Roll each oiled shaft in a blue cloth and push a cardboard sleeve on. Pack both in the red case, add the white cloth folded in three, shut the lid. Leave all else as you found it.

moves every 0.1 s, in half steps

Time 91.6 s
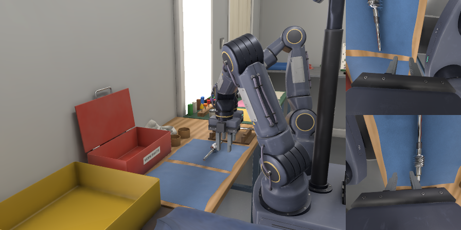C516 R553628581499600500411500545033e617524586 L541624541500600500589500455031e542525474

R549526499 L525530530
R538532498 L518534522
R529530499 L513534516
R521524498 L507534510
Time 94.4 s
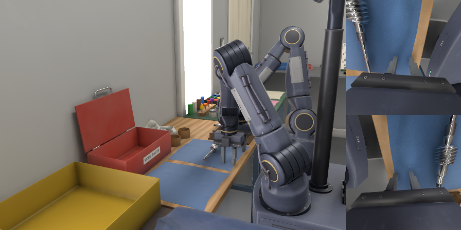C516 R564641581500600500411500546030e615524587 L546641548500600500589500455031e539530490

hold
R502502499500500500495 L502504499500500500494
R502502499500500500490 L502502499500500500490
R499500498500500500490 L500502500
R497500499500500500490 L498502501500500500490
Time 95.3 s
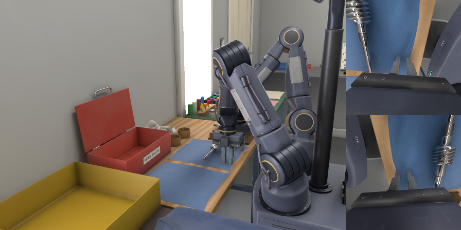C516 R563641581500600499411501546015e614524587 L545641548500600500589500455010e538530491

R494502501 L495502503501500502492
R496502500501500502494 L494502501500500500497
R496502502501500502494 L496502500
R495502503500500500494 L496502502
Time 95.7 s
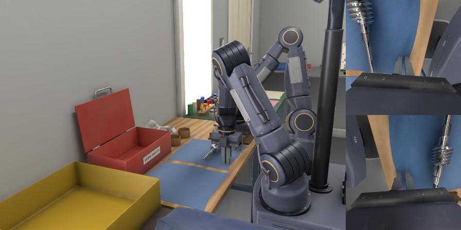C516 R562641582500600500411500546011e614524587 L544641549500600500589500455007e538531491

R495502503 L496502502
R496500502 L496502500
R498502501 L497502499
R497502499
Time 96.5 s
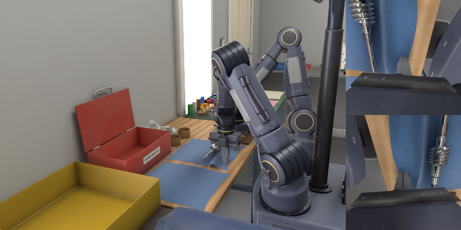C516 R561641582501600499411501546001e612525587 L543641549500600500589500455000e537531491

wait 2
R500500500
R500498500 L499500498
R500494500 L499496498
R502490499 L499492498
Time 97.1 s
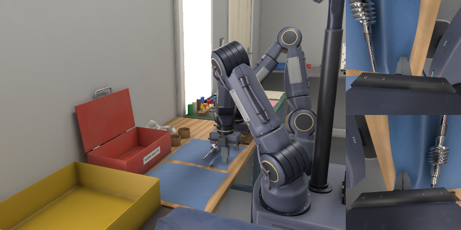C516 R560641583500600499411501546000e613525587 L543641549500600500589500455000e537531491

R501486497 L502486499
R501486497 L502484499
R502486499 L502486499
R502488499 L502490499
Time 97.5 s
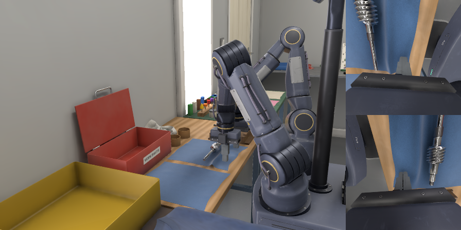C516 R561638583500600500411500546000e615524587 L543638549500600500589500454000e538530489

L502492499
R501496497
hold
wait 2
R500498500500500500507 L499498498500500500507
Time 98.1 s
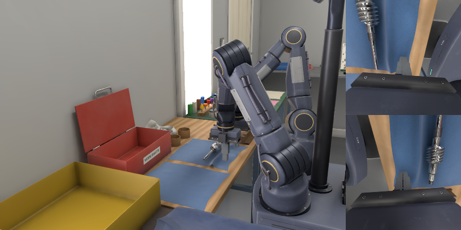C516 R561637582500600500411500546000e616524587 L543637549500600500589500455000e538530489

R500498500500500500518 L497498499500500500517
R498498501 L496498502
R496500502500500500534 L496500502500500500535
R494498501 L494498501
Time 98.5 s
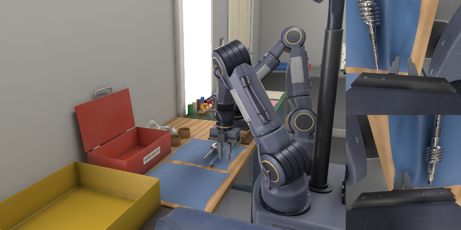C516 R560637583500600499411501546011e616524587 L543637550500600500589500455028e538530489

R494498501501500502540 L492498502500500500524
R494498501 L492498502
R495500503500500500521 L493500504501500502511
R495502503 L495502503
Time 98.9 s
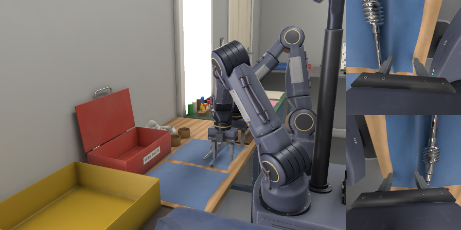C516 R559637583500600500411500546058e615524587 L541637550500600500589500455058e537530489

R496504502 L495504503
R498508501 L496508500
R497512499 L496512500
R499514498 L497514499
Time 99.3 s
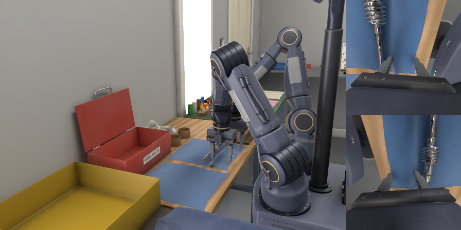C516 R558639584500600499411500546061e612525588 L539639551500600500589500455060e536531490

R500510500 L500512500500500500503
R502508499 L502508499
R501506497 L502506499
R501506497
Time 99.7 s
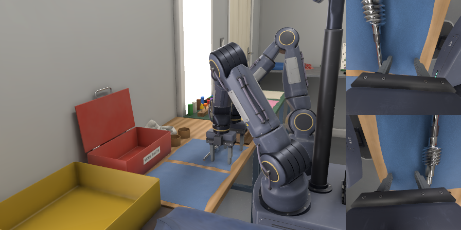C516 R557641584500600499411500546061e610525588 L539641551500600500589500455063e536532492

L501502497
hold
L502502499500500500497
hold
hold
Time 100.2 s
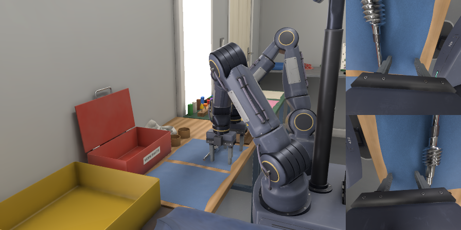C516 R557641584500600499411500546061e610525588 L539641551500600500589500455060e536532492

hold
L501502497
hold
hold
R502502499500500500496 L501502497500500500497
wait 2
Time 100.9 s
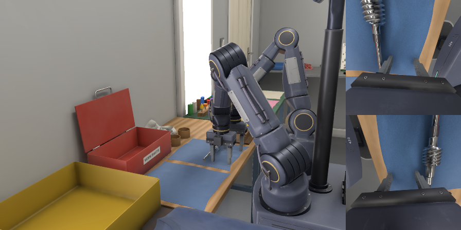C516 R557641584500600499411500546058e610525588 L539641551500600500589500454057e536532492

hold
hold
hold
R501502497500500500496 L502502499500500500496
hold
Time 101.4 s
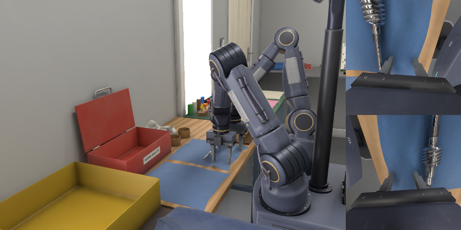C516 R557641584500600499411500546054e610525588 L539641551500600500589500455053e536532492

hold
hold
R502502499500500500495 L501502497500500500496
hold
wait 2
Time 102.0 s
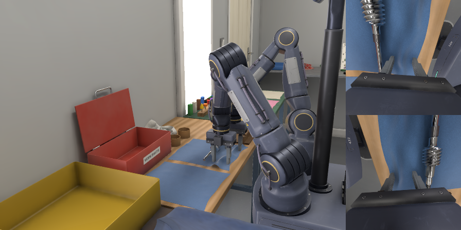C516 R557641584500600499411500546049e610525588 L539641551500600500589500454050e536532492

R502502499500500500496 L501502497500500500495
hold
hold
hold
R502502499500500500496 L502502499500500500496
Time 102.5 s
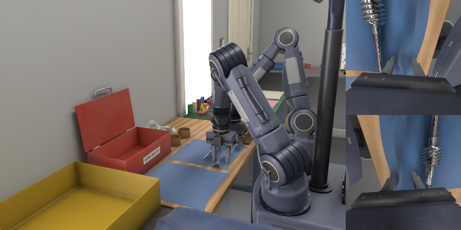C516 R557641584500600499411500546041e610525588 L539641551500600500589500454041e536532492

hold
hold
hold
R502502499500500500496 L501502497500500500496
hold
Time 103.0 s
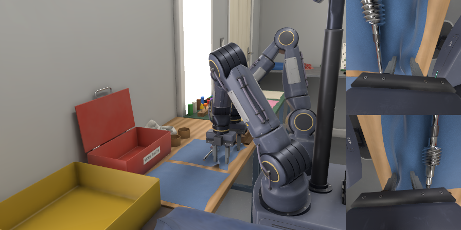C516 R557641584500600499411501546038e610525588 L539641551500600500589500454037e536532492

hold
hold
R502502499500500500495 L502502499500500500496
hold
hold
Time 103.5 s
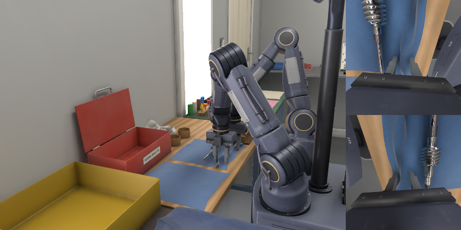C516 R557641584500600499411501546033e610525588 L539641551500600500589500454033e536532492

hold
R501502497500500500496 L501502497500500500496
hold
hold
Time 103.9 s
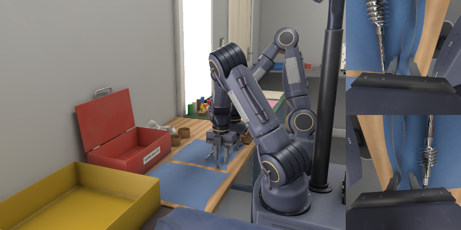C516 R557641584500600499411501546029e610525588 L539641551500600500589500454030e536532492

hold
hold
hold
R502502499500500500495 L501502497500500500494
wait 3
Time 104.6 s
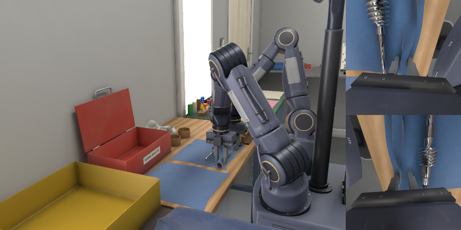C516 R557641584500600499411501546024e610525588 L539641551500600500589500454024e536532492

hold
hold
R501502497501500502494 L502502499500500500495
hold
R502502499
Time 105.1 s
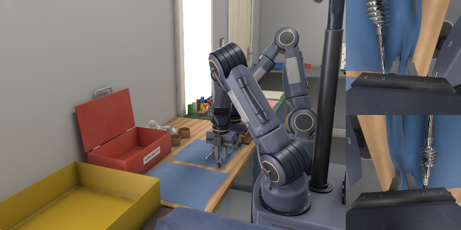C516 R557641584500600499411500546018e610525588 L539641551500600500589500454019e536532492

hold
R502502499500500500495 L501502497501500502495
hold
hold
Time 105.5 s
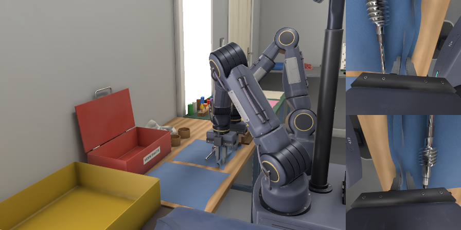C516 R557641584500600499411500546014e610525588 L539641551500600500589500454015e536532492

hold
R502502499500500500496 L502502499500498500495
hold
L500502500500500500500
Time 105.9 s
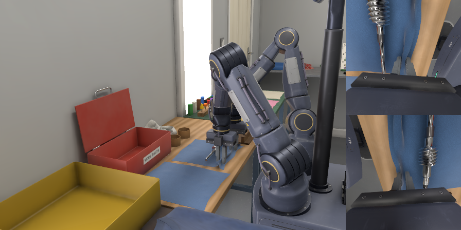C516 R557641584500600499411501546011e610525588 L539641551500600500589500455013e536532492

hold
R500502500500500500496 L501502497500500500494
hold
R499502498501500502504
